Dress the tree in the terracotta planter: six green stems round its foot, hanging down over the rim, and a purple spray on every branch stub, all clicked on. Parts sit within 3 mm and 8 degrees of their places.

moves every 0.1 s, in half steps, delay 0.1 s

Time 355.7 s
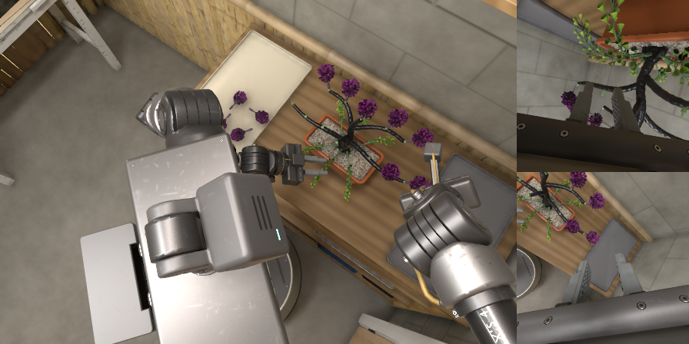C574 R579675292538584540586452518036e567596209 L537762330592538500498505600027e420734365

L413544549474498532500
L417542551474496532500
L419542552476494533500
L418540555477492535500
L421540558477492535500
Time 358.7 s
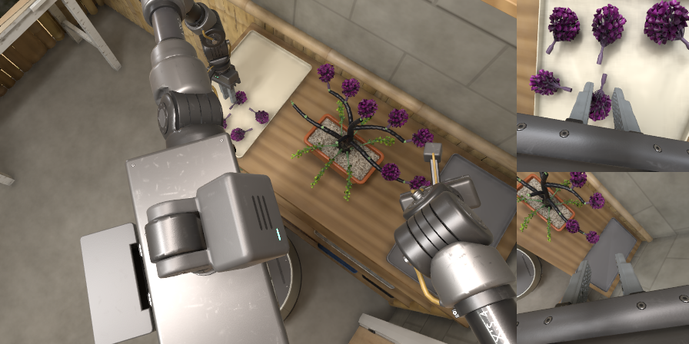C574 R579675292538584540586452518036e567596209 L464798404512592464427533560027e436674414

L504528489
L502524490
L502520490
L502516493
hold
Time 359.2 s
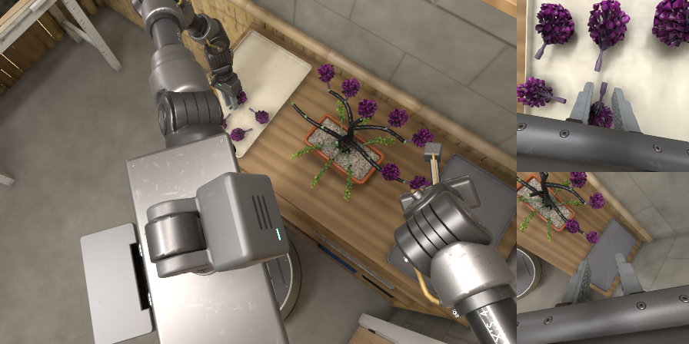C574 R579675292538584540586452518036e567596209 L465805401511592463427533560027e434683412

hold
hold
L500500497500500500473
hold
hold
L500500500
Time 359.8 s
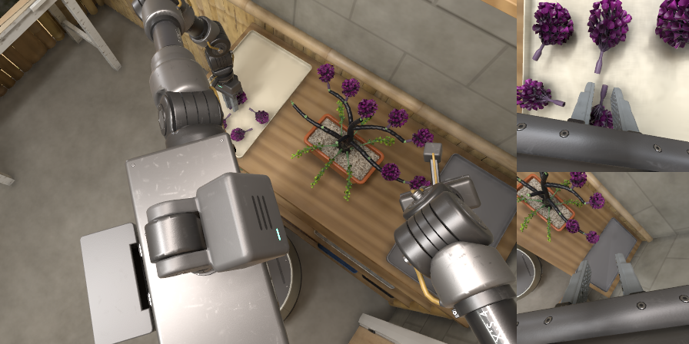C574 R579675292538584540586452518036e567596209 L465806400511592463427533560017e434685411

hold
hold
L500486500
L500462500
L509442498505504493500
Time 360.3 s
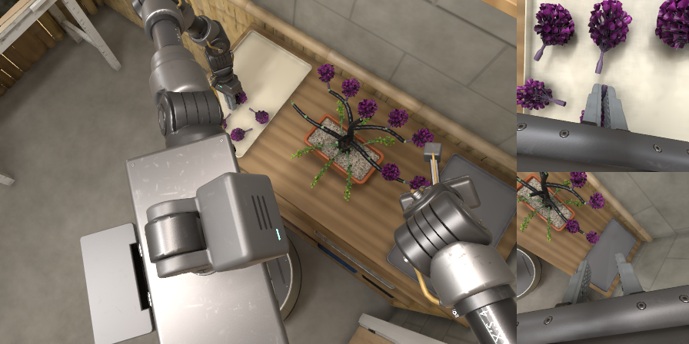C574 R579675292538584540586452518036e567596209 L465805400511592463427533560006e434684411

L527434488513510484500
L542440473518514475500
L553452458520514468500
L556462445519514463500
L558468438520512462500
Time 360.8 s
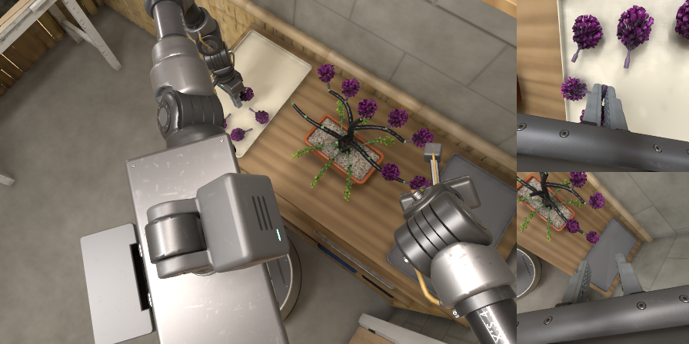C574 R579675292538584540586452518036e567596209 L474791395524593473439536570006e439666416

L559470433520512462500
L559472427519510461500
L561472423518508462500
L562472422519508461500
L564472418520506462500
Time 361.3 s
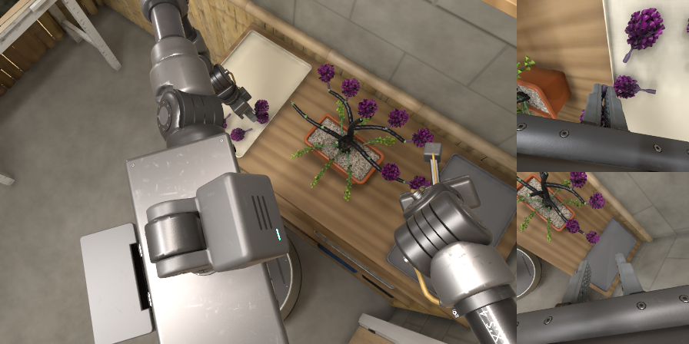C574 R579675292538584540586452518036e567596209 L488784378550585484458540581006e437669415

L566470416520506462500
L568470417520504462500
L571468417522504461500
L574468417522502461500
L577464417523502462500
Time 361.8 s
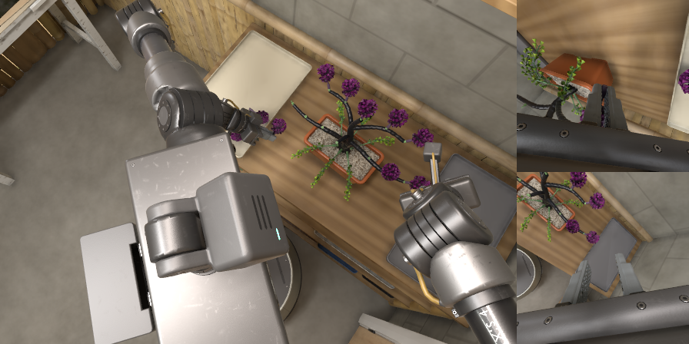C574 R578675292538584540586452518036e567596209 L504777359574568495473536589006e421691404

L580462418525500461500
L582460421526498463500
L586460425526496465500
L591458431527494467500
L596456438527492467500
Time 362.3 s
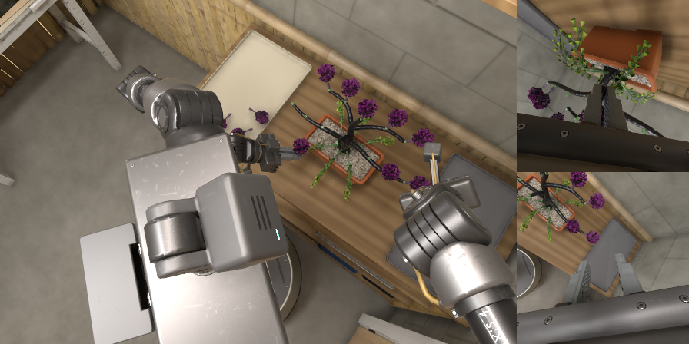C574 R578675292538584540586452518036e567596209 L521769342589545506480525595006e412722375

L600454445528488468500
L603452455530486470500
L608450467531482474500e588574387
L607452481529480478500e599562404
L604454496527478483500
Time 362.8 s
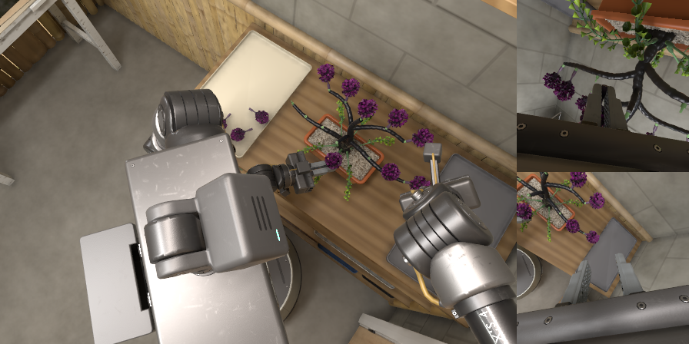C574 R578675292538584540586452518036e567596209 L548757329595515526473506596006e425745343

L593460508524480485500
L579468517521482490500
L563478523516484494500
L549488524512486495500
L531494518507490496500
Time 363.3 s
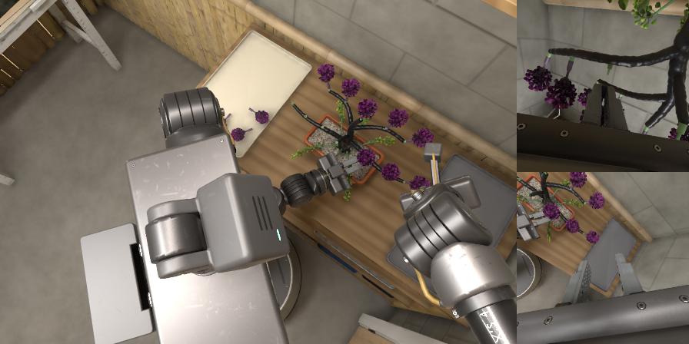C574 R579675292538584540586452518036e567596209 L567749331591501541460493591006e448753328

hold
L503500503
hold
hold
hold
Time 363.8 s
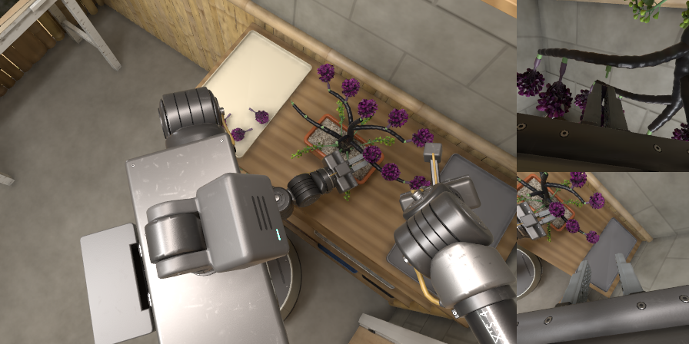C574 R578675292538584540586452518036e567596209 L571749334589498545455491589006e452754326

L500504500
L500510500
L500514503
L500512503
L501512502
L501512502
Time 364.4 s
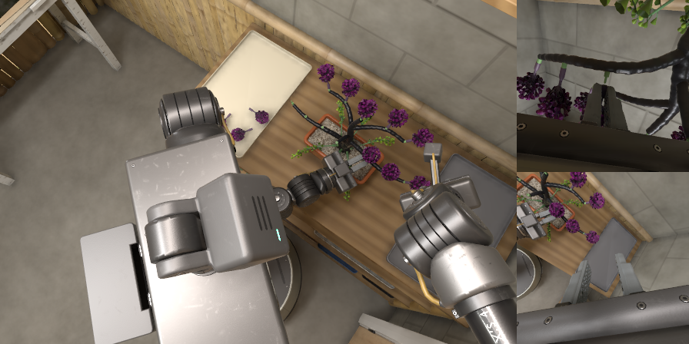C574 R579675292538584540586452518036e567596209 L571751334590498545456491589006e452754327

L503512503
L501514504
L501514504
L501516504
L501520504
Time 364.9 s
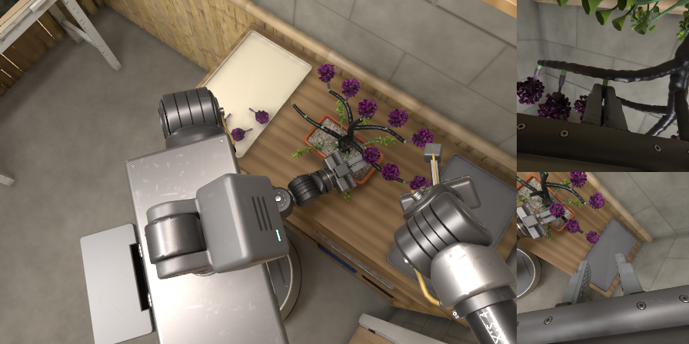C574 R578675292538584540586452518036e567596209 L572753334590497544456491589006e453754327

L502524506
L502528506
L503502503500500503500
L501502502499500506500
hold
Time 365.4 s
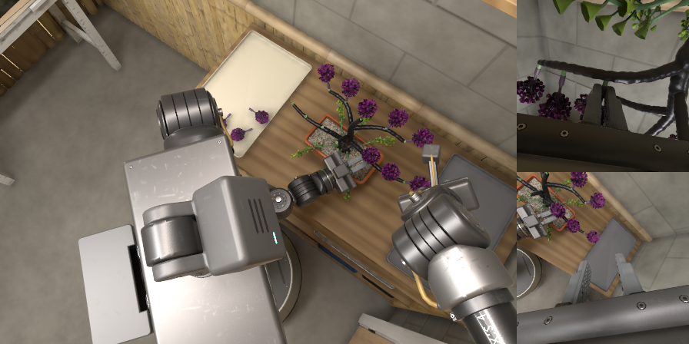C574 R578675291538583540586452518036e567596209 L572753334590495544456491589006e453754327

hold
hold
hold
L498500501498498504500
hold
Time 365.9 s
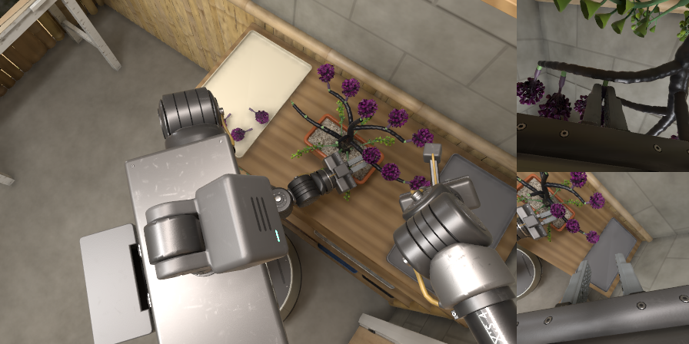C574 R578675292538584540586452518036e567596209 L572753334590497544456491589006e453754327

L498498501
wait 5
L500500500500500500500
hold
hold
hold
L498500501500500500521
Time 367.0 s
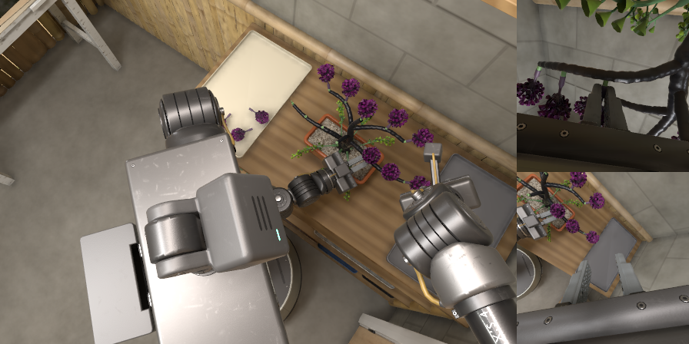C574 R579675292538584540586452518036e567596209 L572753334590498544456490589006e453754327

hold
hold
hold
L499500498
hold
L489500493
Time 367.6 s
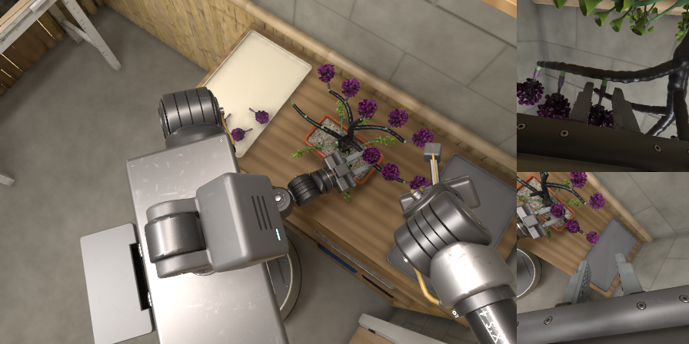C574 R578675292538584540586452518036e567596209 L572753335590498544456490589027e452754327

L461498481
L429498471500500503500
L399498475499502508500
L386502491498506517500
L385508518498514525500
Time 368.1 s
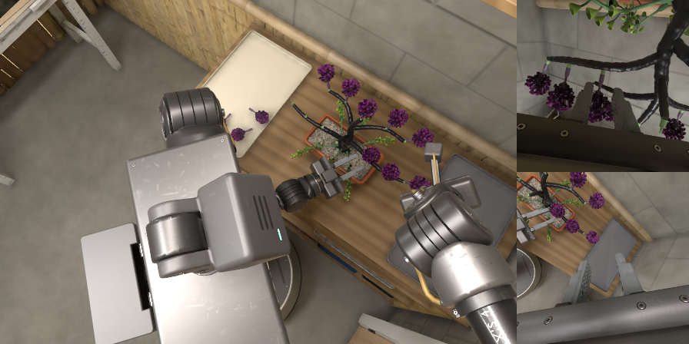C574 R579675292538584540586452518036e567596209 L560753330590501544456490589027e441752325

L391518539496518532500e392452598
L404526554495522535500
L417530559494522536500
L428532563497524537500
L435534565497524537500
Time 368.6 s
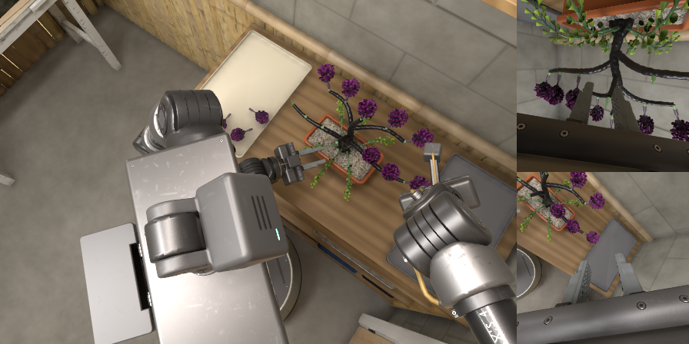C574 R578675292538584540586452518036e567596209 L535757339592526530474484595027e417740348

L439538567497524537500
L444540567495524535500
L447542568497524537500
L450540568498524535500
L451540567500524537500
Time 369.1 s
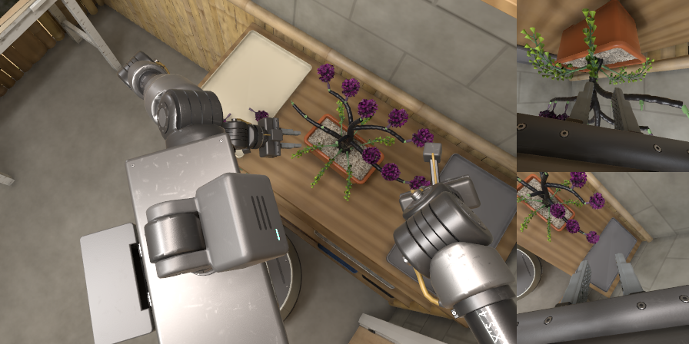C574 R578675292538584540586452518036e567596209 L521766355584553511499483598027e415714386

L453540565500524537500
L454540567501522538500
L456538566502520540500
L456538563505520540500
L456536560506520539500
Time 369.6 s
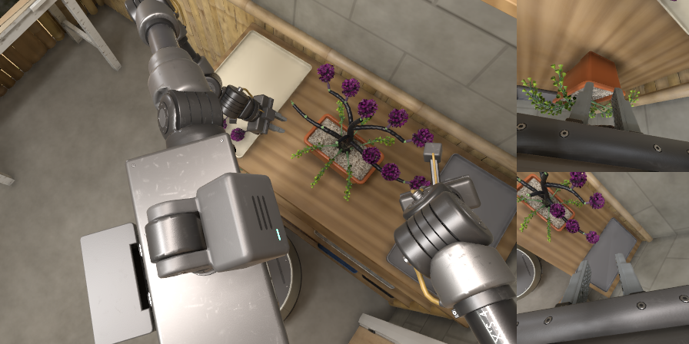C574 R579675292538584540586452518036e567596209 L509776371565576497522485596027e430683410

L455536558508520540500
L457532554509518539500
L457530552512516539500
L459528547515514540500
L459524542518514540500
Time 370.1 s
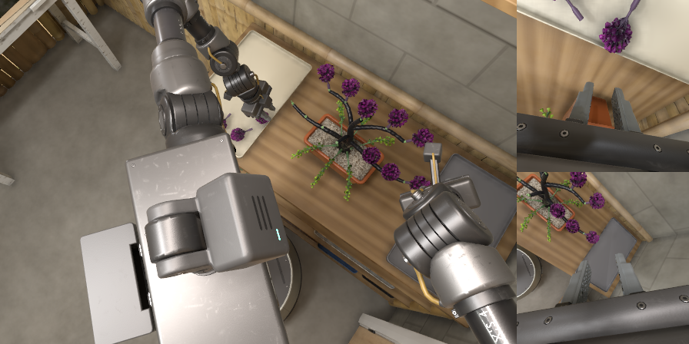C574 R579675292538584540586452518036e567596209 L499784384537593495541489591027e438673415

L460522533519514539500
L459518526522512536500
L461516519524510535500
L463514512527508532500
L468516506526506528500
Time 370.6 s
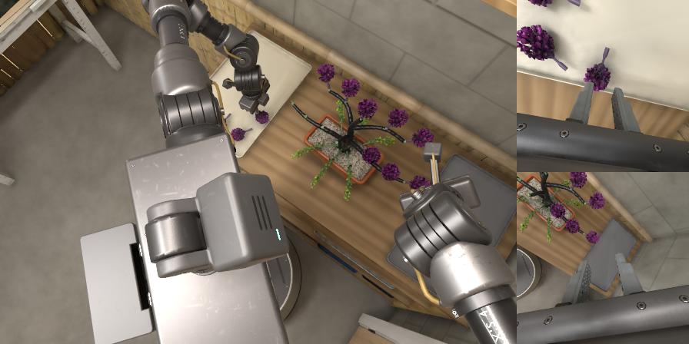C574 R579675292538584540586452518036e567596209 L489789393508599508553489584027e440683413

L473524502524504522500
L482524500517502514500
L490518498511502507500
hold
L499502498501500502500
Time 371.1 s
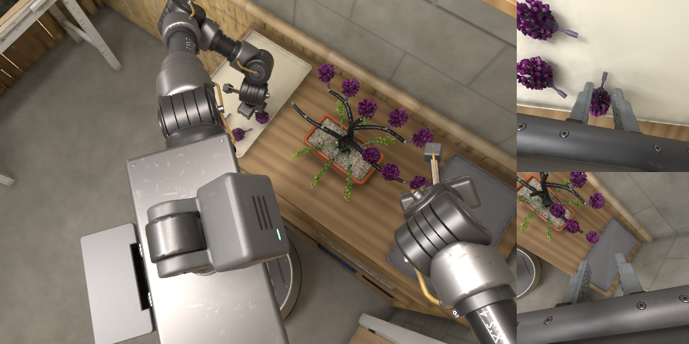C574 R579675292538584540586452518036e567596209 L484794394493597525557484580027e444698409

L499500498
hold
hold
hold
L501520504500502500500
L501538510500504500500
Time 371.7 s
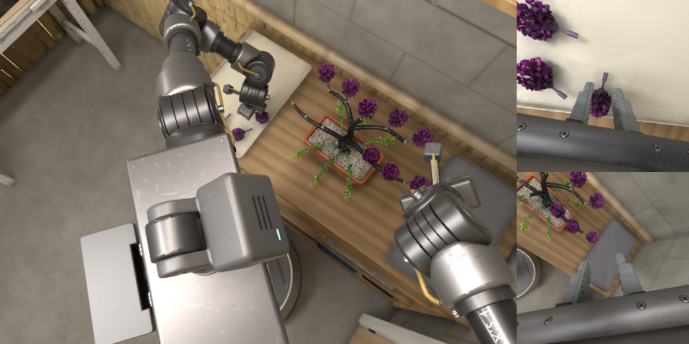C574 R579675292538584540586452518036e567596209 L484794394492596525557484580027e445698409

L499546514500506500500
L499538514
L498532510
L498526507
L498520504
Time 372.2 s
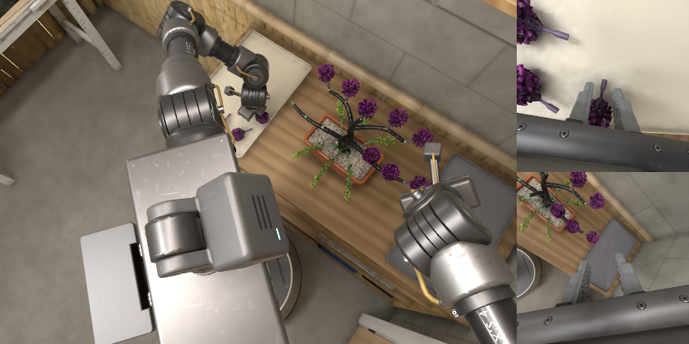C574 R579675292538584540586452518036e567596209 L484803397493596525560484579027e443701407

L500516503
hold
L500504500
hold
L500500500500500500473
hold
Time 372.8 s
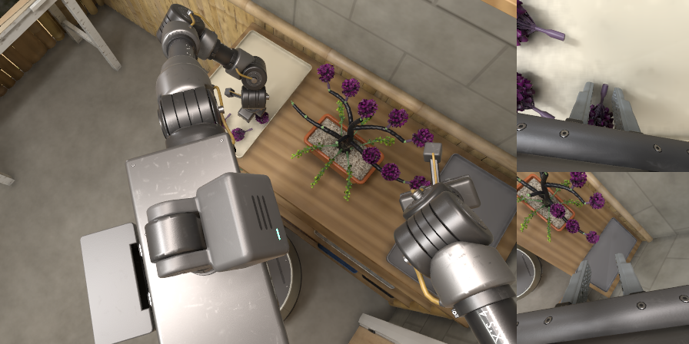C574 R579675292538584540586452518036e567596209 L483806397493596525560484579027e442703406

hold
hold
hold
hold
L500496500
L500474500499500498500
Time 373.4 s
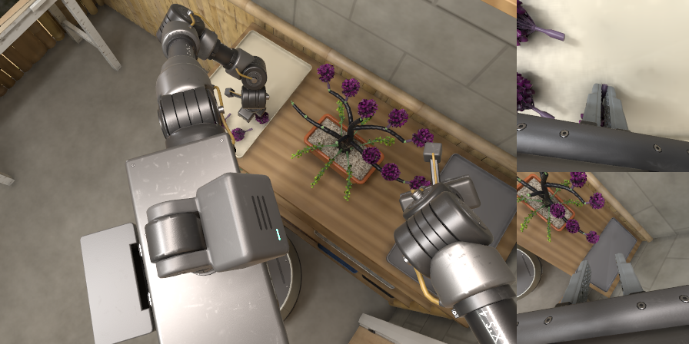C574 R579675292538584540586452518036e567596209 L483806397493596525560484579007e442703406

L506452501497500497500
L524450504491498486500
L543464508487494475500
L555478506482492466500
L554486499484490462500
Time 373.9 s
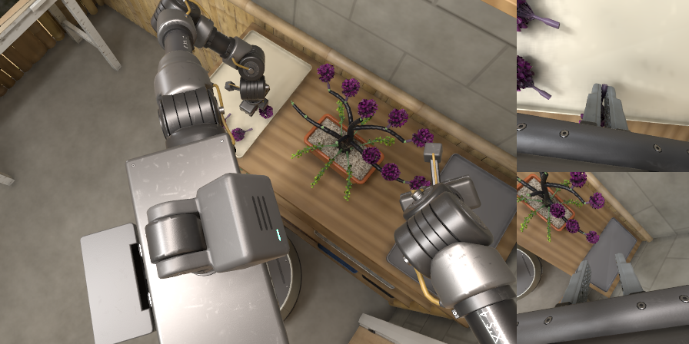C574 R579675292538584540586452518036e567596209 L488798398503598520556482581007e441694410

L549488490484490459500
L543488483485488458500
L538488476485488458500
L532486473488486458500
L527486467489484459500
